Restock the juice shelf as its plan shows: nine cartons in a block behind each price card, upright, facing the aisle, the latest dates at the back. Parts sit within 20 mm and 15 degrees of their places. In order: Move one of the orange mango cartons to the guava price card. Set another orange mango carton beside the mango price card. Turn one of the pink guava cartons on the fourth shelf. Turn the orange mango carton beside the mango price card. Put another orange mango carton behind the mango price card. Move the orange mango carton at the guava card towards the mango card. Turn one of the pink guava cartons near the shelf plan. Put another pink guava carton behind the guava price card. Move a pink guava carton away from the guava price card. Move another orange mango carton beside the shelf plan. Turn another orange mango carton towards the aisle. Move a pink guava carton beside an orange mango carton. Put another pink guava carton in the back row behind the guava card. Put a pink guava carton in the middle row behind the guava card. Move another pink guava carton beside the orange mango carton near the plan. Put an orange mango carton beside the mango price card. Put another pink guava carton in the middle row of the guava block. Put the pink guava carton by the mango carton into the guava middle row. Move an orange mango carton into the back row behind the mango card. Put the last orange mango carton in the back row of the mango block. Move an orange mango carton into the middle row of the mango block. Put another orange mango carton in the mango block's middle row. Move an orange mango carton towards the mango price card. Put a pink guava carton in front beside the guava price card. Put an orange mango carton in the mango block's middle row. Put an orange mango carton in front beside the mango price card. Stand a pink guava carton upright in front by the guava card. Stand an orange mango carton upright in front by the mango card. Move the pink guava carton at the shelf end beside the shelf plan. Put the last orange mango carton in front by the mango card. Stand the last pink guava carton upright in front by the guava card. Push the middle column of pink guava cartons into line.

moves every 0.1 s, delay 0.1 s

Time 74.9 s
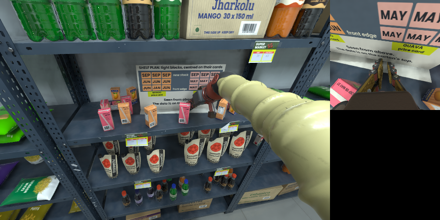C532 R531590398479570569596500529014e541536246 E490532

hold
hold
hold
hold
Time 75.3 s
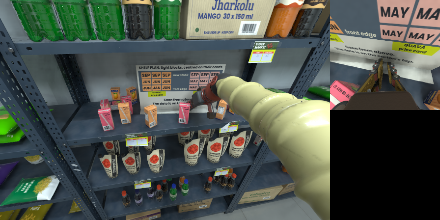C532 R531591399479569569596500529014e541536247 E490532

hold
R501498503
R501498506
R501499507
R500499506
